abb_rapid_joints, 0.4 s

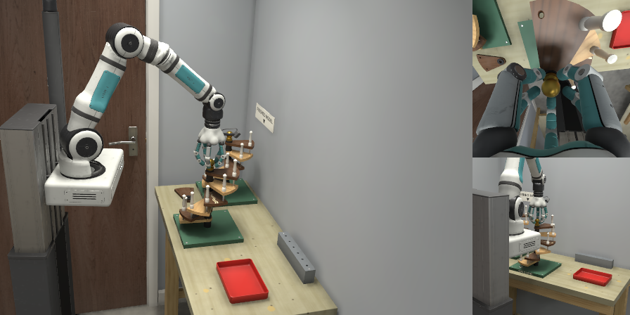R joints -27 19 110 0 50 166, 498 227 290, 0 1 -100, -76 -65 0, 42, tips 0 -29 147, 27 -9 146, 17 23 146, -17 23 146, -27 -9 146. Torso joints 799. Base. Camera 409 -1472 1017, 10 92 -38, 99 -8 7
MoveAbsJ [-27.2,19.1,110.2,0.5,50.4,166.4], vmax, fine, tool0;
g_MoveTo 41.9;
Set_thumb [0.0,-29.1,146.6];
Set_index [27.0,-8.6,146.2];
Set_middle [16.6,23.5,146.2];
Set_ring [-16.9,23.5,146.2];
Set_little [-27.0,-8.6,146.2];
Set_torso [798.6];
Set_base [0.0,0.0,0.0];

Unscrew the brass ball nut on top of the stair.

MoveAbsJ [-27.1,19.8,110.7,0.5,49.1,166.4], vmax, fine, tool0;
g_MoveTo 41.6;
Set_thumb [0.0,-28.2,146.6];
Set_index [27.4,-8.6,146.3];
Set_middle [16.7,23.8,146.3];
Set_ring [-17.0,23.8,146.4];
Set_little [-27.3,-8.7,146.3];
Set_base [-0.1,-0.2,0.0];
